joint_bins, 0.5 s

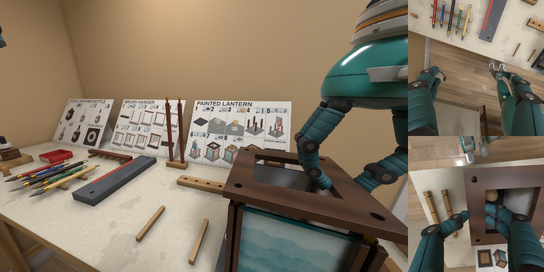R joints 104 68 -86 127 99 -76 6, 363 -156 191, 1 2 -100, 29 96 3, 25, tips 0 -20 144, 12 22 146, -12 22 146. L joints 97 93 -61 94 -72 110 -62, 416 419 376, -1 0 -100, 1 -100 0, 126, tips 0 75 145, 12 -74 147, -12 -74 147. Torso joints 473. Base. Camera 201 7 291, 95 7 -29, 8 -100 0

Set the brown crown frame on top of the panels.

124 126 126 128 123 131 130 20 128 128 128 128 128 128 128 128 128 128 128 128 128 128 128 128 255 128 128 128 128 128 128 128 128 128 128 128 128 128
